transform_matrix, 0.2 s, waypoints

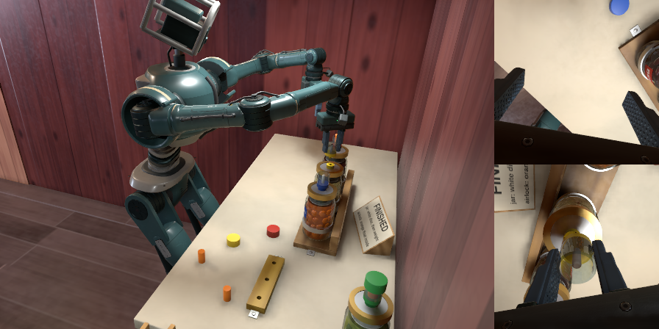R 541 60 263, 0 0 -100, -83 -56 0, 35. L 404 381 278, -1 0 -100, 63 -77 0, 110. Base. Camera 653 -1095 791, -29 83 -47, 94 34 2
right matrix: 0.556 -0.831 -0.002 0.541 -0.831 -0.556 0.003 0.060 -0.003 0.000 -1.000 0.263; gripper: 0.035
left matrix: 0.774 0.633 -0.007 0.404 0.633 -0.774 -0.001 0.381 -0.006 -0.004 -1.000 0.278; gripper: 0.110
base: 0.000 0.000 0.000

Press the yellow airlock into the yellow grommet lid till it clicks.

right matrix: 0.556 -0.831 0.004 0.544 -0.831 -0.556 0.006 0.070 -0.003 -0.006 -1.000 0.258; gripper: 0.026
